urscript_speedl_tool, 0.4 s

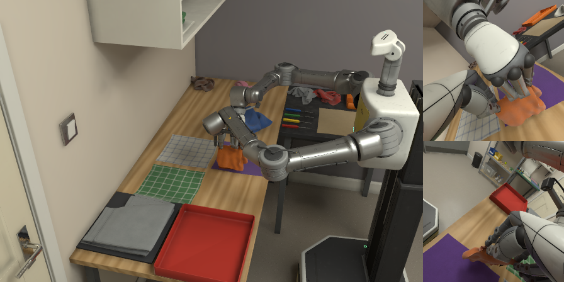R 128 1044 1639, 2 99 12, -15 12 -98, 0, tips 17 40 134, 27 52 135, 4 51 135, -11 51 131. L 46 1045 1650, 3 99 15, -15 15 -98, 0, tips 17 -43 135, 18 -58 136, 6 -55 135, -11 -52 132. Base. Camera 1195, 0 53 85, 100 0 0

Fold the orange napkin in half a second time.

speedl(in_tool([0.000, 0.002, 0.008, 0.04, 0.00, 0.02]), a=5) # right
rq_move(255) # right
set_thumb([0.000, 0.000, 0.000]) # right
set_index([0.000, 0.000, 0.000]) # right
set_middle([0.000, 0.000, 0.000]) # right
set_ring([0.000, 0.000, 0.000]) # right
speedl(in_tool([0.000, 0.002, 0.008, 0.04, 0.00, 0.00]), a=5) # left
rq_move(255) # left
set_thumb([0.000, 0.000, 0.000]) # left
set_index([0.000, 0.000, 0.000]) # left
set_middle([0.000, 0.000, 0.000]) # left
set_ring([0.000, 0.000, 0.000]) # left
set_base([0.000, 0.000, 0.000])
